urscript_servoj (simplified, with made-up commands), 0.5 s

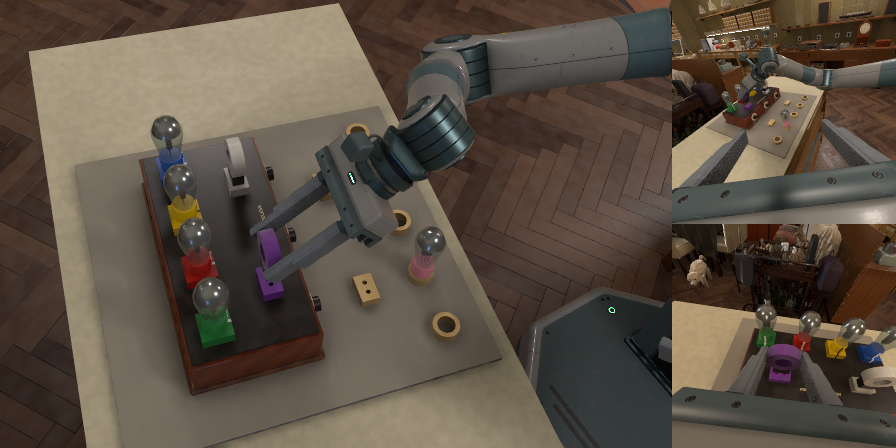R joints 63 36 -43 99 -151 91 48, 815 -316 170, 75 -15 -65, -20 -98 0, 55. L joints 58 32 -23 137 -96 79 16, 485 30 302, 29 -86 -42, -95 -32 0, 128. Torso joints 660. Camera 1045 123 949, -34 -46 -82, -86 51 8
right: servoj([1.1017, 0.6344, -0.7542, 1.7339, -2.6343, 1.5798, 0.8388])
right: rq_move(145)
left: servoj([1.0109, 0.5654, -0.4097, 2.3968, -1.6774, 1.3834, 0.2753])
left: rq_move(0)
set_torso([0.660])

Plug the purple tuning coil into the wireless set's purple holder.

right: servoj([1.0732, 0.6390, -0.7602, 1.7349, -2.6501, 1.5527, 0.8480])
right: rq_move(165)
